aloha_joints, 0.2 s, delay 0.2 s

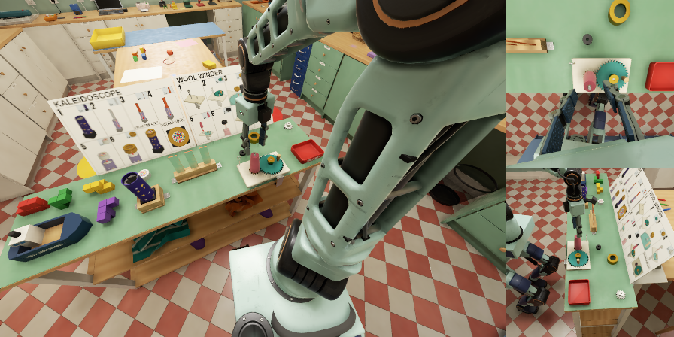R joints 38 5 44 117 -4 59 -19, 409 26 927, 1 0 -100, 47 -88 1, 58. Torso joints 224. Camera -8 120 1352, 59 -12 -80, -20 -98 0
[0.655, 0.094, 0.763, 2.038, -0.078, 1.027, -0.340, 0.42, 0.224]

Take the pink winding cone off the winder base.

[0.588, 0.188, 0.716, 2.120, -0.162, 0.881, -0.002, 0.17, 0.224]
